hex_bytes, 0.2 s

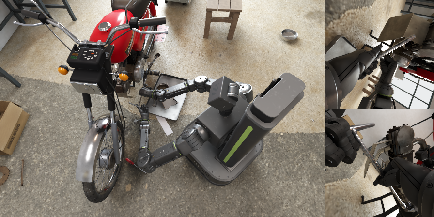R -270 1313 836, -49 78 39, -80 -58 15, 0, tips 9 46 98, 18 24 96, 5 38 50, -8 36 47, -18 35 43. L -231 1279 747, 22 -57 79, 38 -70 -61, 0, tips 54 -81 67, 19 -37 47, 4 -38 49, -10 -36 42, -25 -38 44. Base. Camera 1551, -7 88 47, 100 7 0

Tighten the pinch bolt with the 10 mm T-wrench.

800800800800800800FFF800800800800800800800800800800800800800800800800800800800800800FFF8008008007FD7EE7FB7FF8107EE8028057E9800800800800800800
